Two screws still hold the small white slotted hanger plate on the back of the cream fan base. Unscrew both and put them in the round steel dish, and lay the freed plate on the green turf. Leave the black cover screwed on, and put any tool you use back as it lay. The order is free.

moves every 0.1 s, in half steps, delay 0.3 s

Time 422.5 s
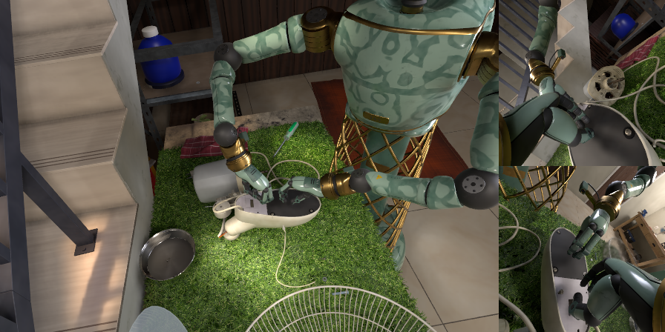C545 R492657377484599498575511435006t514526591i515553592m506537562e480585439 L514660377456589507586545475009t513471604i517450605m503450605e591608336

R498510516497524499500
R497512510497512499500
R499512503
R500510500
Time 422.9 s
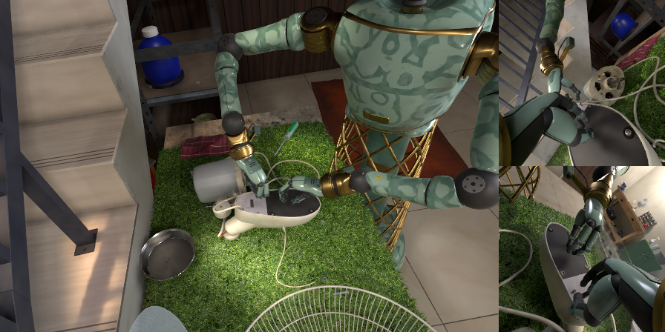C545 R491658382484599498556507417006t514526591i515553592m506537562e482584447 L514660377456589507586545474009t513471604i517450605m503450605e591608336

R501508502
hold
hold
hold
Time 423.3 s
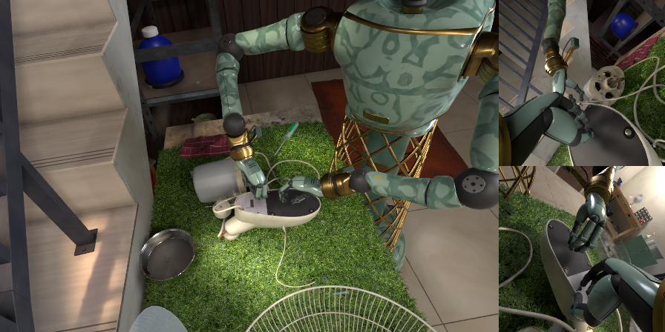C545 R490660383484599498554507416006t514526591i515553592m506537562e482585447 L514660377456589507586545475009t513471604i517450605m503450605e591608336

R503500497
R502500495
hold
R502500499
hold
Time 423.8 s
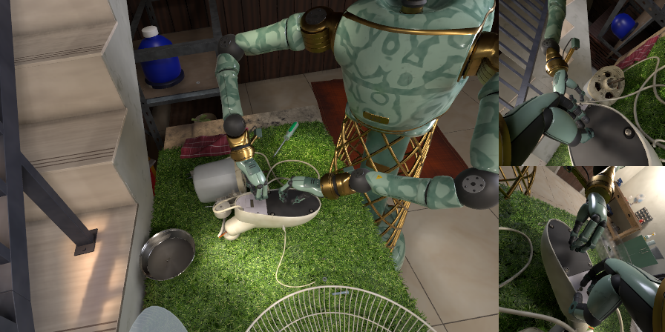C545 R491660382484599498554507416006t514526591i515553592m506537562e482585446 L514660377456589507586545475009t513471604i517450605m503450605e591608336

hold
Rt500505500i500496500
Rt500506500i500495500
hold
Ri500495500
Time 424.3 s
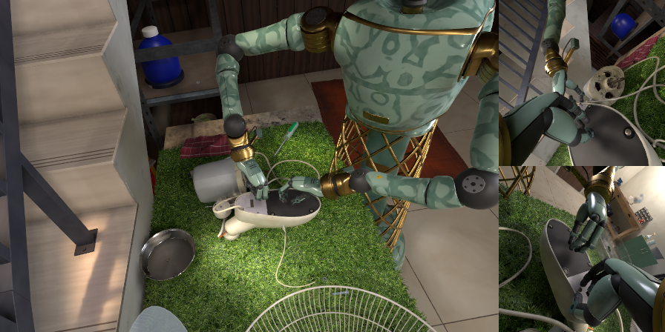C545 R491660382484599498554507416006t514526590i515553592m506537562e482585446 L514660377456589507586545475009t513471604i517450605m503450605e591608336

Rt500497500i500495500
hold
Rt500500499i500499499
Rt501504498i501497497m500500498
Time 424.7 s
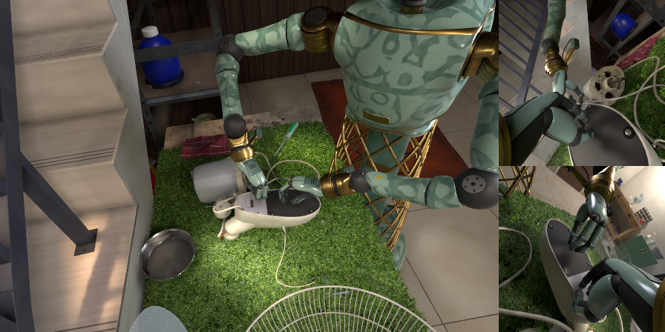C545 R491660382484599498554507416000t514531591i515548592m506537562e482585446 L514660377456589507586545475009t513471604i517450605m503450605e591608336

Rt501505498i501497497m500500497
Rt501505498i501496498
Rm500500497
Rm500500497
